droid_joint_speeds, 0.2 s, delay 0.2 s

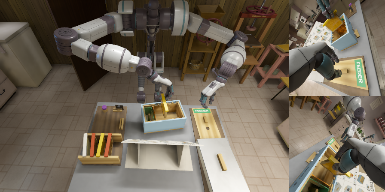R joints 116 39 -105 120 87 -38 -24, 575 56 229, 29 5 -96, -17 99 0, 14, tips 22 40 154, 29 76 155, 6 75 155. L joints 25 72 -13 122 77 -55 -34, 567 364 151, 22 14 -97, -47 88 2, 31, tips 21 -32 153, 30 -84 155, 6 -84 154. Torso joints 502. Base. Camera 1238 -70 954, -68 0 -73, 1 100 0

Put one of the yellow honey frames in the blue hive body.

[-0.20, -0.05, -0.08, -0.10, -0.15, 0.09, -0.02, 1.00, 0.000, 0.000, 0.000, 0.000, 0.000, 0.000, 0.000, 0.000, 0.000, -0.01, 0.00, 0.00, 0.00, 0.00, 0.00, 0.00, 0.74, 0.000, 0.000, 0.000, 0.000, 0.000, 0.000, 0.000, 0.000, 0.000, 0.001, 0.000, 0.000, 0.00]
